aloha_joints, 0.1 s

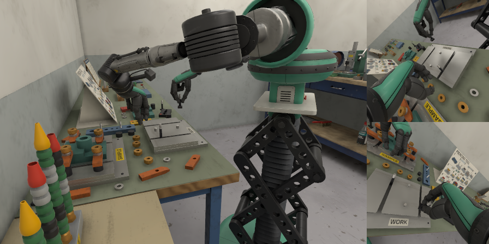R joints 66 25 -81 122 30 -83 66, 385 72 148, 8 2 -100, 90 43 8, 1, tips 15 38 124, 24 53 125, 7 55 125, -10 41 60, -21 40 54. L joints 61 82 -71 100 124 -63 -68, 408 314 131, -4 -9 -100, -28 96 -7, 19, tips 15 -29 125, 23 -64 125, 6 -64 125, -10 -40 65, -21 -39 59. Torso joints 345. Base. Camera -64 906 381, 44 -84 -33, -89 -46 -1
[1.066, 1.428, -1.234, 1.743, 2.163, -1.091, -1.191, 0.20, 0.015, -0.029, 0.125, 0.023, -0.064, 0.125, 0.006, -0.064, 0.125, -0.010, -0.040, 0.065, -0.021, -0.039, 0.059, 1.154, 0.432, -1.419, 2.121, 0.525, -1.457, 1.152, 0.01, 0.015, 0.038, 0.124, 0.024, 0.053, 0.125, 0.007, 0.055, 0.125, -0.010, 0.041, 0.060, -0.021, 0.040, 0.054, 0.345, 0.000, 0.000, 0.000]

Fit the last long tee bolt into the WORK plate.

[1.043, 1.495, -1.233, 1.762, 2.172, -0.991, -1.119, 0.20, 0.015, -0.030, 0.125, 0.023, -0.064, 0.125, 0.006, -0.064, 0.125, -0.010, -0.040, 0.065, -0.022, -0.039, 0.059, 1.133, 0.384, -1.451, 2.191, 0.514, -1.472, 1.133, 0.00, 0.015, 0.042, 0.123, 0.023, 0.050, 0.125, 0.006, 0.053, 0.125, -0.010, 0.041, 0.060, -0.021, 0.040, 0.054, 0.345, 0.000, 0.000, 0.000]
